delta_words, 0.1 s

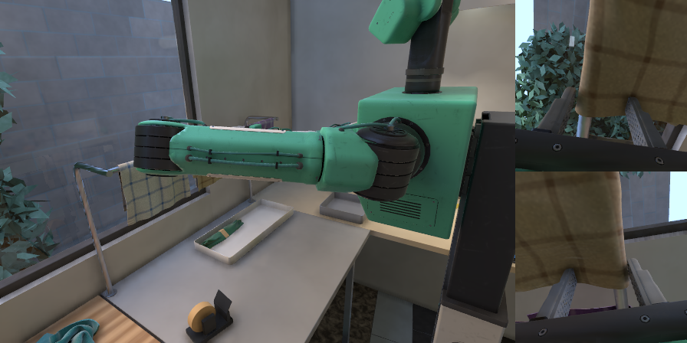R -105 258 1130, -81 1 58, -2 -100 -1, 61. L -217 254 968, -81 0 58, 0 100 -1, 60. Base. Camera 730, -2 34 94, 100 5 0

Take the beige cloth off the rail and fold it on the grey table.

R left 2 away 2 tipaway 0 close 2 L left 3 away 1 tipaway 0 B500500500
